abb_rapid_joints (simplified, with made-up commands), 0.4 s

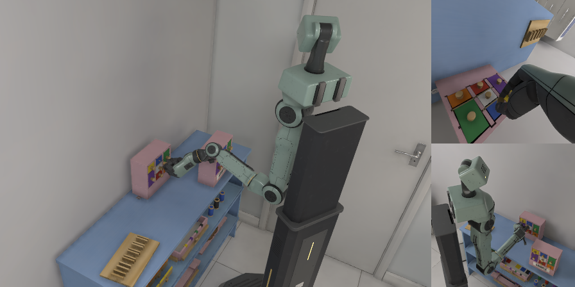R joints -25 -5 111 38 -57 -148, 533 314 182, 88 39 -26, -47 74 -48, 4, tips 20 39 148, 21 71 150, 9 54 76, -14 52 68. Torso joints 756. Base. Camera -850 931 1375, 69 -44 -57, -49 -87 8
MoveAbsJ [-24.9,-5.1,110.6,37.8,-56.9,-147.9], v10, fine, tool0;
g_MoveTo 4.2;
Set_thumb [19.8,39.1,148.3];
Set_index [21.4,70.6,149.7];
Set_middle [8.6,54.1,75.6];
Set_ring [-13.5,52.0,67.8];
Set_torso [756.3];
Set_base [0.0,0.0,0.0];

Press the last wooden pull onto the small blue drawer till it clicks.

MoveAbsJ [-24.4,-4.5,109.5,39.1,-55.9,-151.3], v30, fine, tool0;
g_MoveTo 0.0;
Set_thumb [21.7,52.5,144.7];
Set_index [23.6,57.3,145.3];
Set_middle [8.5,54.0,75.9];
Set_ring [-13.5,52.1,67.9];
